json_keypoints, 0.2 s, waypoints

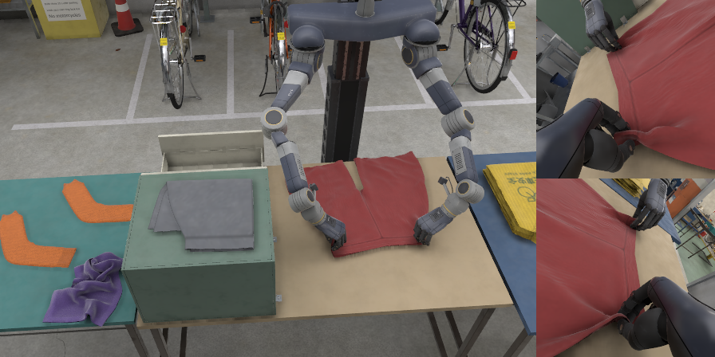R 618 -166 825, 0 0 -100, 25 97 0, 0, tips 15 44 122, 21 58 125, 5 57 124, -13 53 122, -27 54 109. L 620 157 824, 0 0 -100, -24 97 0, 0, tips 17 -44 121, 21 -59 125, 4 -58 125, -12 -53 122, -28 -55 109. Base. Camera 1637 -424 2181, -70 3 -71, 6 100 -2
{"right": {"points": [617.8, -165.6, 944.7, 615.1, -175.7, 824.8, 620.2, -156.3, 824.7], "thumb": [14.8, 43.8, 121.9], "index": [20.5, 58.0, 125.4], "middle": [4.7, 57.3, 124.5], "ring": [-12.8, 52.6, 121.6], "little": [-27.1, 54.1, 109.4]}, "left": {"points": [620.1, 157.7, 943.8, 617.8, 166.9, 823.7, 622.6, 147.5, 823.8], "thumb": [17.0, -44.3, 121.4], "index": [21.0, -58.9, 125.1], "middle": [4.1, -58.1, 125.2], "ring": [-12.4, -53.2, 121.9], "little": [-28.0, -54.8, 108.8]}, "base": [0.0, 0.0, 0.000]}

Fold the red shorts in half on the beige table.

{"right": {"points": [618.1, -165.9, 944.5, 615.4, -176.0, 824.6, 620.5, -156.7, 824.5], "thumb": [17.3, 57.7, 115.9], "index": [20.8, 47.2, 121.1], "middle": [4.0, 53.4, 123.0], "ring": [-12.6, 52.3, 121.1], "little": [-27.1, 54.0, 109.4]}, "left": {"points": [625.3, 160.4, 940.2, 623.3, 167.9, 820.0, 628.5, 148.4, 820.4], "thumb": [17.6, -56.2, 116.1], "index": [20.4, -48.0, 121.1], "middle": [4.4, -51.6, 122.2], "ring": [-12.4, -53.5, 121.8]}}
